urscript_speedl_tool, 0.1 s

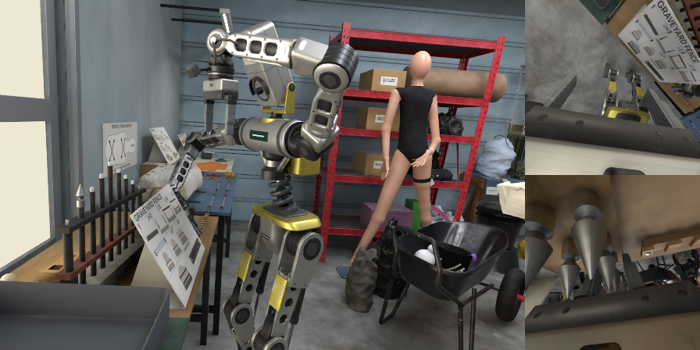R -247 513 1372, 58 82 3, -4 0 100, 32. L -113 35 857, 0 100 0, -55 0 84, 110. Base. Camera 541, 1 17 99, 100 -7 0

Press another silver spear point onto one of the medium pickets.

speedl(in_tool([0.000, 0.000, 0.000, 0.00, 0.00, 0.00]), a=5) # right
rq_move(180) # right
speedl(in_tool([0.000, 0.000, 0.000, 0.00, 0.00, 0.00]), a=5) # left
rq_move(0) # left
set_base([0.000, 0.000, 0.00])
